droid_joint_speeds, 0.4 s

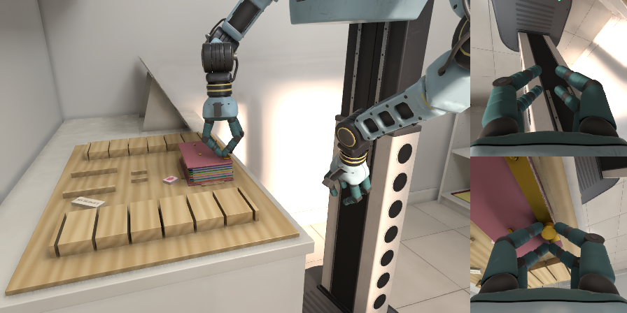R joints 31 31 -69 108 -139 87 100, 345 -63 876, 1 8 -100, -84 54 4, 14, tips 19 -15 129, 19 16 129, -19 6 127, -19 -5 128. L joints 32 45 -114 110 -140 38 3, 74 86 760, -31 -35 -88, 22 -93 29, 19, tips 19 18 131, 19 -18 131, -19 -18 131, -19 18 131. Torso joints 831. Base. Camera 666 633 1140, -43 -84 -34, -89 46 -2

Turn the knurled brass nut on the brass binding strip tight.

[0.00, 0.01, 0.00, 0.01, 0.00, 0.00, 0.00, 0.68, -0.004, -0.035, 0.006, 0.000, 0.029, 0.004, 0.000, 0.039, 0.004, 0.000, -0.041, 0.004, 0.00, 0.00, 0.00, 0.00, 0.00, 0.00, 0.00, 0.82, 0.000, 0.000, 0.000, 0.000, 0.000, 0.000, 0.000, 0.000, 0.000, 0.000, 0.000, 0.000, 0.000, 0.000, 0.000, 0.000]
